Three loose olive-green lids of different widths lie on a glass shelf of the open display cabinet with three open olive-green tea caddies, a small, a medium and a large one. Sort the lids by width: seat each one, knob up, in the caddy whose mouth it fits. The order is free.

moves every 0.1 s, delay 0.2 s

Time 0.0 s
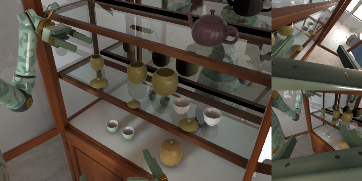C534 R487594330472516595594483531110e450618241 L454591458590529466471480406110e389638446

hold
L503504499500498502500
L509511498500494505493
L516519496500489507500
L521525494500486509495
L523528493500485511500
R499499499 L523529493500484511495e517511477
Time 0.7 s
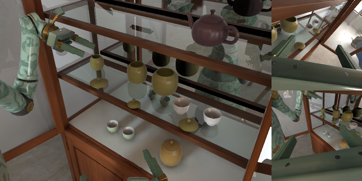C534 R487594330472516595594483531110e450618241 L460597456590536476484478404099e390640443

L523529493500484510500
L523528493500484509493
R500500500 L522528493501483509500
L521527493502483509492e522509462
L519525493502482507500
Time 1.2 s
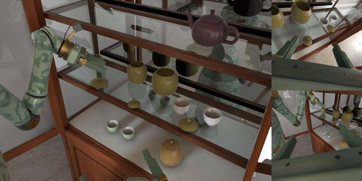C534 R487594330472516595594483531110e450618241 L472612452585553502516478404087e399646429

L517523493503482506490
L514521494505482504500
L511519496506482502490
L509518497507482501500
L508519497508482500490
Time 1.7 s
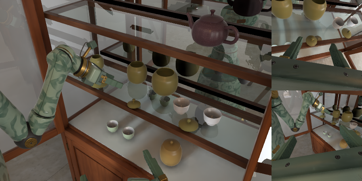C534 R487594330472516595594483531110e450618241 L481624449575560528545486412069e405650411

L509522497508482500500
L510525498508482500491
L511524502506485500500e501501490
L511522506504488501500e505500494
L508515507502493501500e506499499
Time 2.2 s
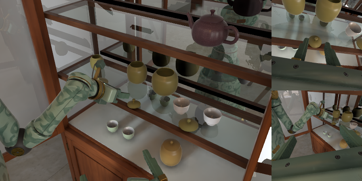C534 R487594330472516595594483531110e450618241 L487635447560555558571497430040e400652405

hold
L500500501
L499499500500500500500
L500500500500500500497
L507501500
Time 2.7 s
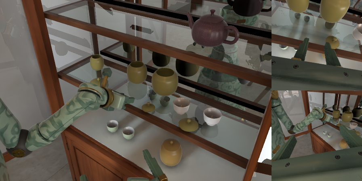C534 R487594330472516595594483531110e450618241 L491642448552553567579500439040e401652404

L518501501501499500500
L529505503
L535510506501499499496
L530514507
L519515508500500500491
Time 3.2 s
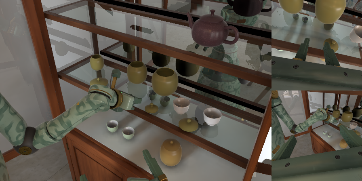C534 R487594330472516595594483531110e450618241 L500644449551552568580500440033e407650405

L509511506
L503505503
hold
L500500500
L500500500500500499476
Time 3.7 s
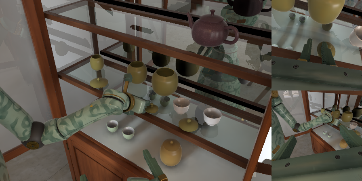C534 R487594330472516595594483531110e450618241 L507649452551552568580501440024e412648408

hold
L499500500500500500500
hold
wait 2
L498488489500501500520
L498478478500501500540
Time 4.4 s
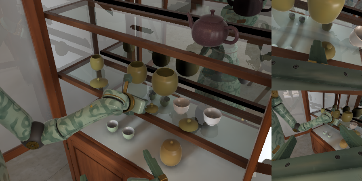C534 R487594330472516595594483531110e450618241 L507650452551552568580500440000e412648409

L500480471500501500500
L503487472
L503494482
hold
hold
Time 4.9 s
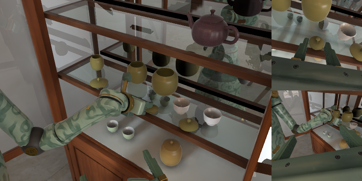C534 R487594330472516595594483531110e450618241 L508642440553552567579500439040e414648401

hold
hold
L508505511500500500496
L516512522500500500493
L516517523
L512518517500500500484
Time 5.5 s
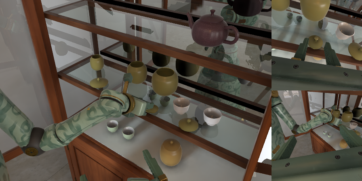C534 R487594330472516595594483531110e450618241 L509643441552552568579500439040e416647402

L506511509
L502504503
hold
hold
L500500500500501499476
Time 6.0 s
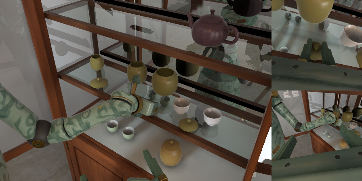C534 R487594330472516595594483531110e450618241 L515649449552552568579500439024e418646408

hold
L499500500500500500500
hold
hold
hold
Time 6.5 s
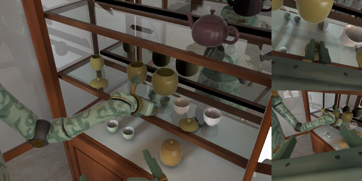C534 R487594330472516595594483531110e450618241 L515649449553552567579500438012e417646408

L495490505
L489481513500499500500
L478480525
L468485535500498500500
L463491541500498500500
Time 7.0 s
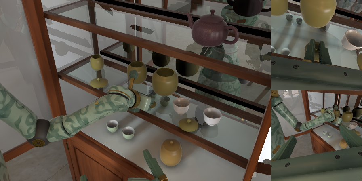C534 R487594330472516595594483531110e450618241 L512645452552552568579500439012e417646409

L462494542500497500500
L461496542
L462496541500498500500e474502518
L461496540500498500500
L460496540500498500500
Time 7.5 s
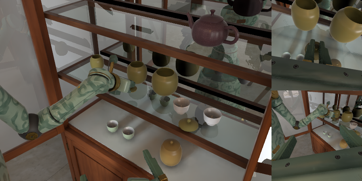C534 R487594330472516595594483531110e450618241 L494641472550552569581500441012e405648419

L460495539500498500500
L460494539500498500500
L459493539e472494517
L459492537501498500500
L459491536
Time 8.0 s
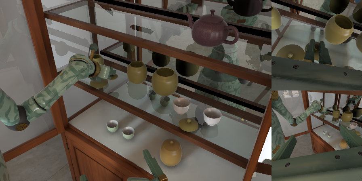C534 R487594330472516595594483531110e450618241 L472639496548552571583499444012e390647430

L459491537
L459490537500499501500e476489516
L462489536e481489514
L471490531500498500500
L482492525
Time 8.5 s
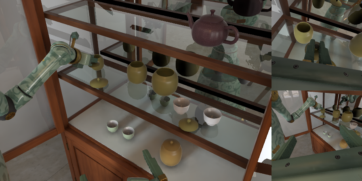C534 R487594330472516595594483531110e450618241 L451634516546552572584500446012e375642439

L492496515
hold
hold
hold
hold
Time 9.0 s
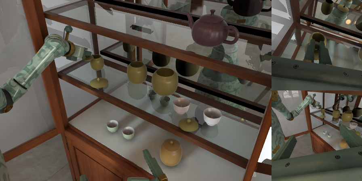C534 R487594330472516595594483531110e450618241 L444631526545552572585500447012e371638444

L509500511
L518500523
L520501526
L516503521500501500500e515491513
L509505512
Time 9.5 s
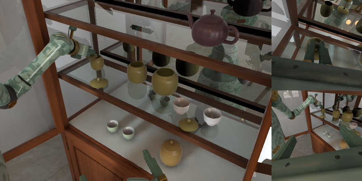C534 R487594330472516595594483531110e450618241 L449632532545552572585500447012e375636448

L503506503
L500506500
L500505500
L500503500
hold
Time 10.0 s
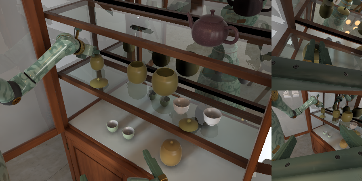C534 R487594330472516595594483531110e450618241 L453635536546552572584500446012e378634451

hold
L500501500500500500529
hold
hold
hold
L496498492
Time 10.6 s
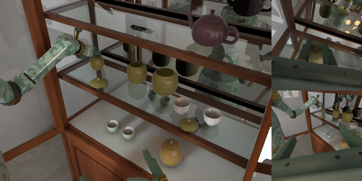C534 R487594330472516595594483531110e450618241 L453635536546552572584500446041e378634451

L490495480
L489496465502503498500
L494499453505507496500e475519468
L498506447507510495500e472520460
L500511445507511495500e470517457
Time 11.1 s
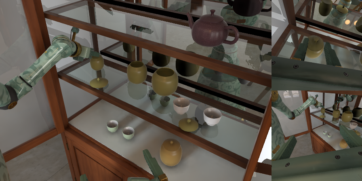C534 R487594330472516595594483531110e450618241 L450634528548551572583500445041e373637446

L499513444506510495500e469513456
L496511444505509496500e470508455
L497510451504508496500e472502463
L500510463503507497500e475496477
L502509478502505498500e482495490
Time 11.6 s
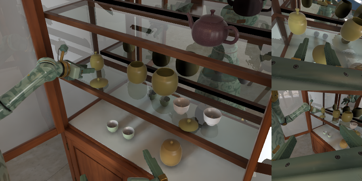C534 R487594330472516595594483531110e450618241 L448639499563538567573500432041e358645424

L502505491
hold
hold
hold
L507500507500501500497
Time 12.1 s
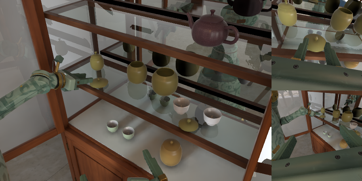C534 R487594330472516595594483531110e450618241 L448643489569534564568500427041e350644417

L515502515501501500494
L521508520
L521513520
L516514515
L510512510500500500490
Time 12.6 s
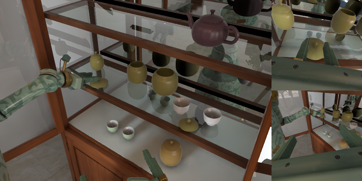C534 R487594330472516595594483531110e450618241 L454644494570533564567500426035e355644423

L505508505
hold
L500501500e502502497
L499500500500500500476
hold
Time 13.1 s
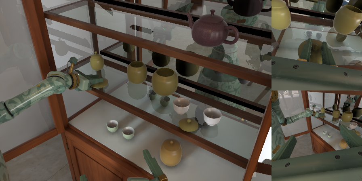C534 R487594330472516595594483531110e450618241 L459650499570533564567500426025e360645426

hold
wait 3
L505489497500501500500
L512480493500502499500
L526480485500505499500
L539485478500509500500e521501512
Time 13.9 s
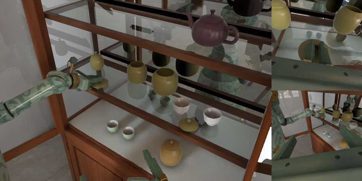C534 R487594330472516595594483531110e450618241 L459648498570533563567500426011e361645426

L547487474500512500500e525499515
L548487473500513500500e526497518
L547484476500511500500e530497517
L546481479499508500500e536497515
L547478481499506500500e542496511
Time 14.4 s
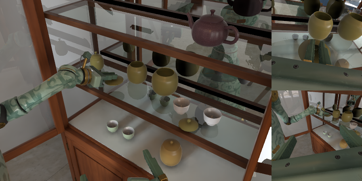C534 R487594330472516595594483531110e450618241 L479640487579533551554500416011e372645433

L546477483500505500500e545495507
L546477485500504499500e547493504
L545479487e546491502
L538484492500502500500e539491501
L528489496
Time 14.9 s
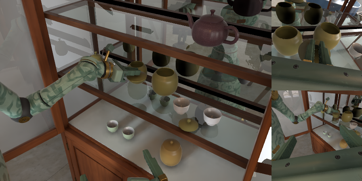C534 R487594330472516595594483531110e450618241 L502630477584533543545500411011e395643437

L515494499
hold
hold
hold
L508500503
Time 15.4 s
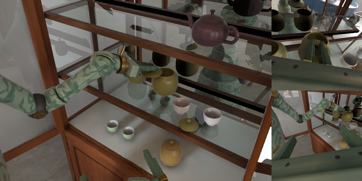C534 R487594330472516595594483531110e450618241 L517624474585533541543500410011e408639437

L518500507
L526500510
L527501511
L523502509e520489501
L516502507e514492499
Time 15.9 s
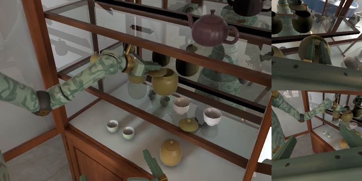C534 R487594330472516595594483531110e450618241 L522624476585533541543500410011e413636439

L508504503e507497499
L502506501e501500499
L499507499e498502499
L499505500e498501499
Le500501499
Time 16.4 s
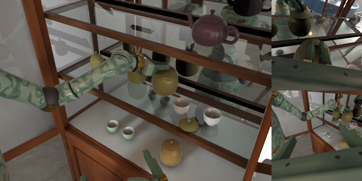C534 R487594330472516595594483531110e450618241 L531626480585533541543500410011e419633439

hold
L500502500
hold
L500500500500500500500
hold
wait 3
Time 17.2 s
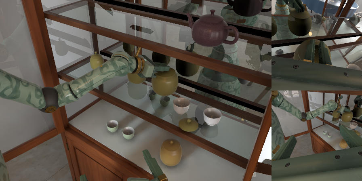C534 R487594330472516595594483531110e450618241 L531627480585532541543500410011e418633438

hold
hold
hold
L500499500500500500529
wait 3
L499499500
L493498494
L484496486500500499500
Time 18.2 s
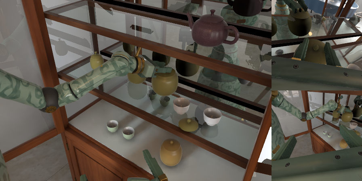C534 R487594330472516595594483531110e450618241 L531627480585533541543500410040e419633438

L487495472500500496500
L500496459501500495500e499517472
L511503452500500496500e509515463
L515511449499499499500e512512459
L512515449498498502500e512509459
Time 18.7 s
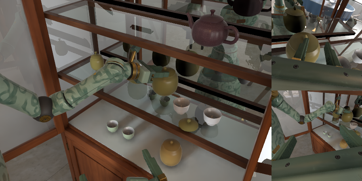C534 R487594330472516595594483531110e450618241 L528626466587528541543498410040e415639432

L508517450498497504500e511507459
L506517449497497505500e510505457
L505517449497497506500e509503456
L504516448497496506500
L504515449497495507500
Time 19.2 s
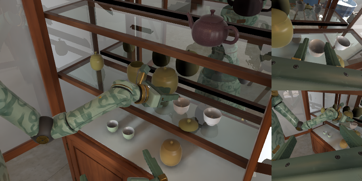C534 R487594330472516595594483531110e450618241 L533634439583534543547497412040e420644410

L506513458498495506500
L508513470499496504500
L506511483499497503500
hold
hold
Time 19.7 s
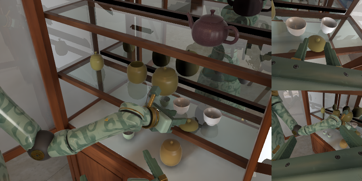C534 R487594330472516595594483531110e450618241 L536642417576544548554499416040e425642391

hold
hold
L507501505500500500497
L515502511501500499494
L519507514
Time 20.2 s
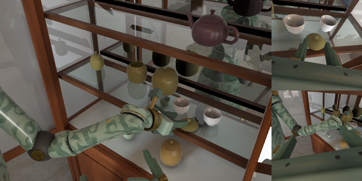C534 R487594330472516595594483531110e450618241 L536643417575545549555499416040e426641389

L519512514
L515513511
L510511507500501500490
L504507503
L501502501
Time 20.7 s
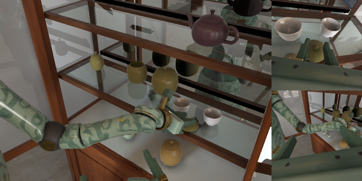C534 R487594330472516595594483531110e450618241 L545647423575544549555500417034e432637396

hold
hold
L500499500500500500476
hold
hold
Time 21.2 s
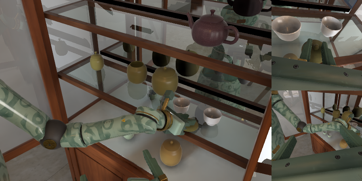C534 R487594330472516595594483531110e450618241 L546649423575544549554500416024e433636397

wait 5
L499499500
hold
hold
hold
L494489501
L486479503
L472479509
L459485517e471519499
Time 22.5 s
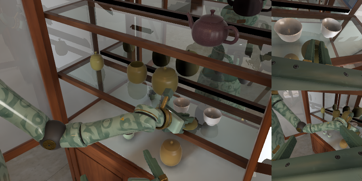C534 R487594330472516595594483531110e450618241 L545648424575544549554500416011e433637397

L453492524e465521503
L453497528500500500500e464520509
L454501532
L457501534
L459499537
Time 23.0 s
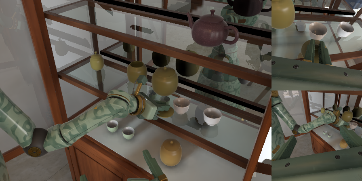C534 R487594330472516595594483531110e450618241 L523641435576544548553499416011e418646398

L461498540
L464497542e473504525
L467494543e476501526
L469491544e479498528
L471489545e481495530
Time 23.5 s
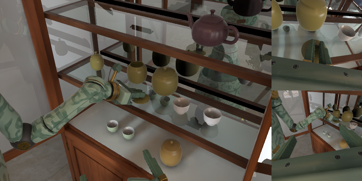C534 R487594330472516595594483531110e450618241 L503640456576544548554499416011e402651411

L474486546e484493532
L477483546501499500500e488490533
L481480547e492487533
L485479546500499500500e496485532
L493482538e502486527
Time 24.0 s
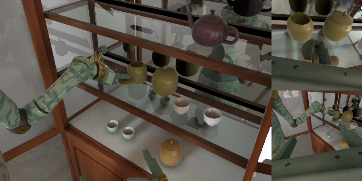C534 R487594330472516595594483531110e450618241 L490633480576544549554500416011e392648427

L499486527
L501492514
hold
L500499500
hold
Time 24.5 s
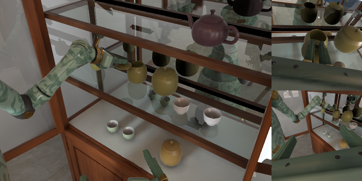C534 R487594330472516595594483531110e450618241 L488627495575544549554500416011e393642440

L501500500
L508499504e502494508
L517499510e505488517
L525500514
L528501516
L524501513
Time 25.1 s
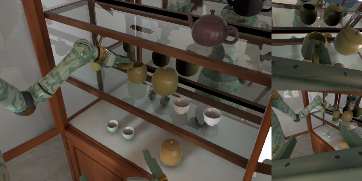C534 R487594330472516595594483531110e450618241 L492626497575544549555500416011e394639443

L516502509
L508504504
L502506501e497498503
L500506499e493498504
L499505500e493498505
